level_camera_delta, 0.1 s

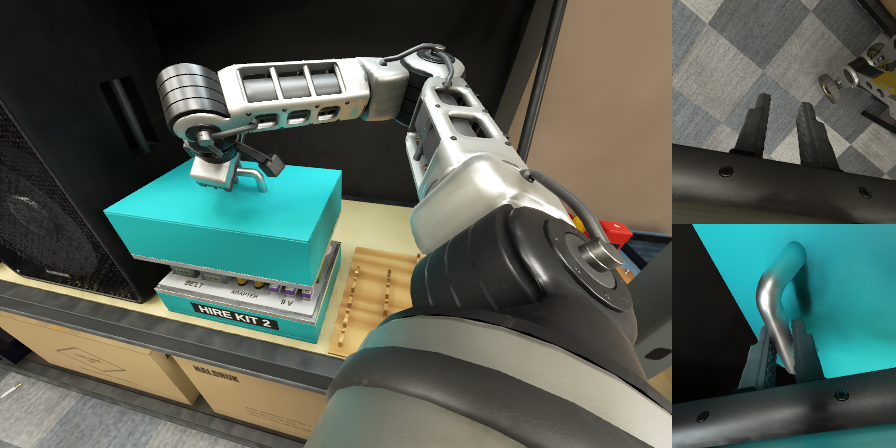R -190 206 440, -20 69 69, -17 67 -72, 16. L -410 290 -328, -7 97 25, 97 0 26, 26. Base. Head -58 37. Camera 1342, 0 60 80, 100 0 0

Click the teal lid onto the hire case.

R500529499501500500484 L500500500500500500500 B500500500 E501500
